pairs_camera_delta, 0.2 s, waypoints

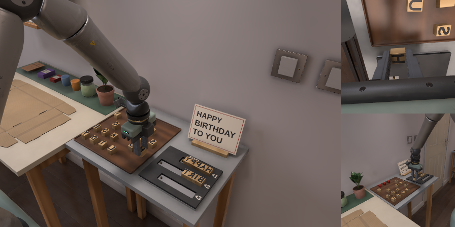R -96 115 855, 0 82 58, 56 -47 68, 25. Base. Camera 645, 2 -83 -56

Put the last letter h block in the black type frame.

position x=+76 y=+18 z=-22 rotation rx=-1.3 ry=-0.7 rz=+0.5 grip=-25 | base forward=+0 left=+0 turn_left=+0.0
